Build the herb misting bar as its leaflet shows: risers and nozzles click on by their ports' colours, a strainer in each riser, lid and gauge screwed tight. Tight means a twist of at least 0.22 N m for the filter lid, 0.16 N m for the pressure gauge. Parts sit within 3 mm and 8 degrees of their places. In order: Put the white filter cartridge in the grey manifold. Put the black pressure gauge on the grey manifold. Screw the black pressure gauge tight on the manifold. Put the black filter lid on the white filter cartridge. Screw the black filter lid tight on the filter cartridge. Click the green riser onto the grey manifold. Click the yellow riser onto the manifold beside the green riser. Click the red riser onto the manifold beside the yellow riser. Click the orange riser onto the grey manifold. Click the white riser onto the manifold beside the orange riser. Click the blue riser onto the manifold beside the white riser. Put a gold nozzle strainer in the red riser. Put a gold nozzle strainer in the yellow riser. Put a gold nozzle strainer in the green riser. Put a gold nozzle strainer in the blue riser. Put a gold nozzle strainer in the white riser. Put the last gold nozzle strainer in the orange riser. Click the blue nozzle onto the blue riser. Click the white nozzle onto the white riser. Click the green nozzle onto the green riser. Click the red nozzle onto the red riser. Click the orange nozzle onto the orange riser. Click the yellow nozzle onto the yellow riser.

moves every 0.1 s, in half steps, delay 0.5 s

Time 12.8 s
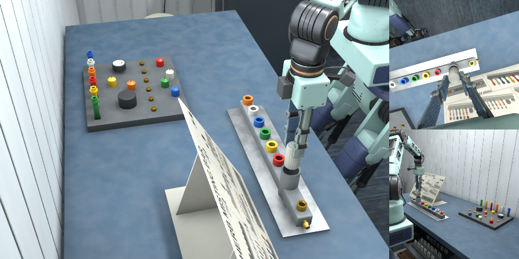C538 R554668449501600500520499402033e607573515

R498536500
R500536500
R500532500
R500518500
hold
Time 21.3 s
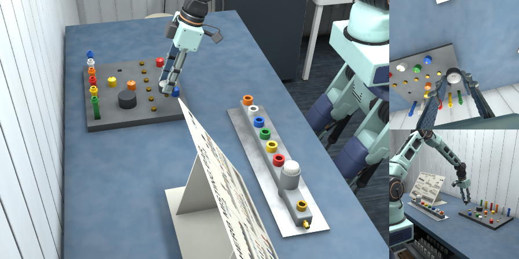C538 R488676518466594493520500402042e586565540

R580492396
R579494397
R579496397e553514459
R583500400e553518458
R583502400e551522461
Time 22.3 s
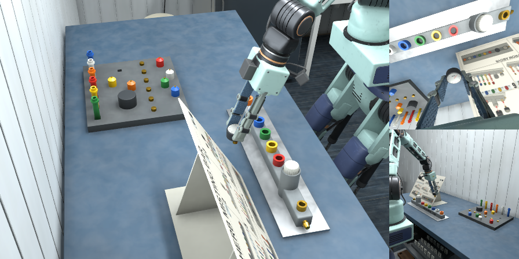C538 R532672462465594494519501402042e617568517

R558526432e520540469
R534532460e511530478
R513532484e505518487
R503520496
R500508500
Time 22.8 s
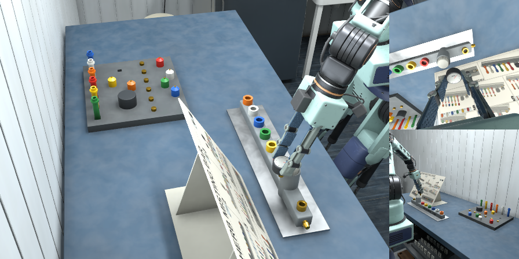C538 R554674436465594495519501402042e628578507

hold
hold
hold
hold
hold
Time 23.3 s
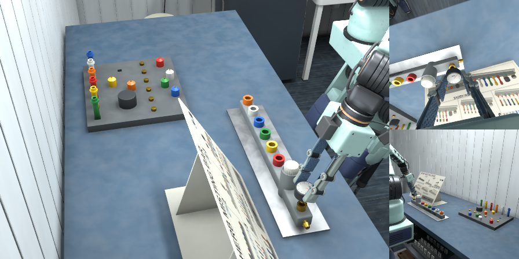C538 R559680430465594494519501402042e629583503

R500506502
R499514504
R499520504
R500520502
R500514500
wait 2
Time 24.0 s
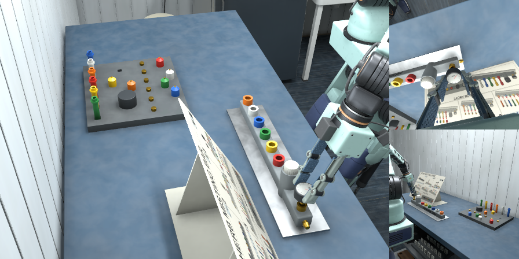C538 R559683431466594494519501402042e629584503

R500502502500500500510
hold
hold
R500500498
R498500500503476495500
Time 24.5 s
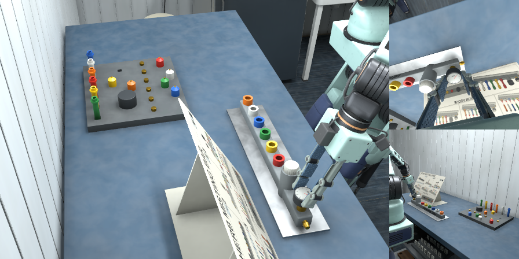C538 R559685431466594493519500402042e629585502

R496502501506430489500
R493500503509398485500
R496498501511388484500
R498498498515388487500
R498500498516388491500
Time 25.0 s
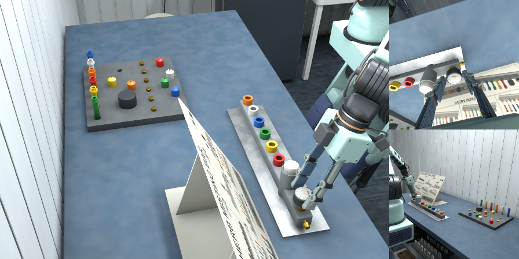C538 R559685431469595490533501406052e627583503

R498502500520386494500e435542497
R498502500521388498500
R500504498520388502500
R500502498517388507500
R500502500513390509500
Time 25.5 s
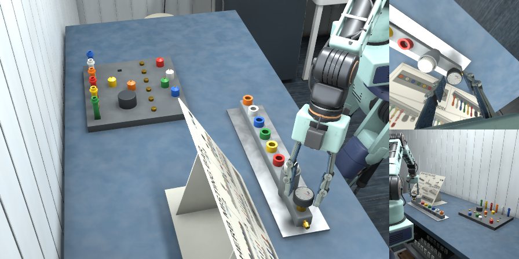C538 R558685431497599485598500482052e603579511

R502500500505388505500
R500500500502388500500
R498500500500388500500
R500502498500400500500
R500500500500424500500
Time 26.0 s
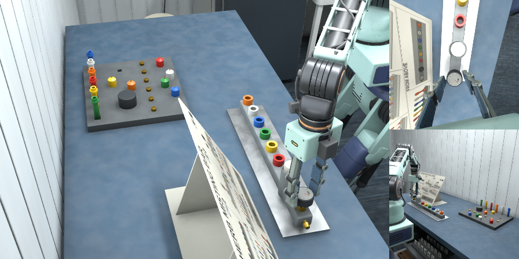C538 R558685430501600501564499577052e594592507

R500500500500452500500
R500500500500480500500
hold
hold
hold
